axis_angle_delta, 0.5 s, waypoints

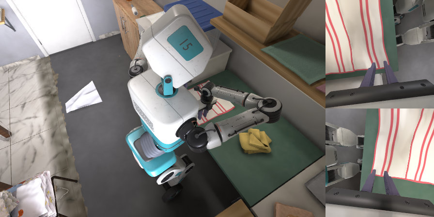R 303 -53 488, 0 0 -100, 99 -13 0, 30. L 334 184 488, 1 0 -100, -99 13 -1, 30. Base. Camera -238 -435 1452, 32 49 -81, 81 -58 -4

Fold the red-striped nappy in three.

right position: -1.4 -0.1 -0.2; rotation: -0.16 0.96 0.23 0.3
left position: -1.4 0.8 -0.2; rotation: 0.31 0.95 0.02 0.4
